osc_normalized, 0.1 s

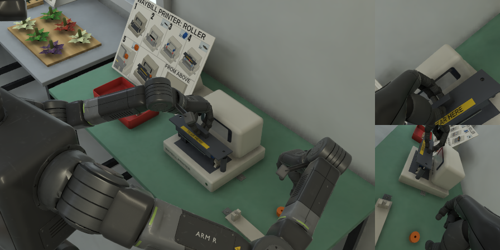R 501 -387 129, 0 1 -100, 57 82 1, 28, tips 15 17 124, 15 76 125, 7 44 74, -10 40 66, -21 39 59. L 539 -88 140, 13 -4 -99, -95 29 -13, 9, tips 15 -35 124, 24 -59 125, 6 -59 125, -10 -43 56, -22 -42 51. Base. Camera -303 -647 1052, 61 44 -66, 58 -81 -1

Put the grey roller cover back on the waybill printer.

[0.000, 0.000, 0.000, 0.000, 0.000, 0.000, 0.41, 0.000, 0.000, 0.000, 0.000, 0.000, 0.000, 0.000, 0.000, 0.000, 0.000, 0.000, 0.000, 0.000, 0.000, 0.000, 0.004, -0.001, -0.010, 0.000, 0.000, 0.000, 1.00, 0.000, 0.000, 0.000, 0.000, 0.000, 0.000, 0.000, 0.000, 0.000, 0.000, 0.000, 0.000, 0.000, 0.000, 0.000, 0.000, 0.000, 0.000]
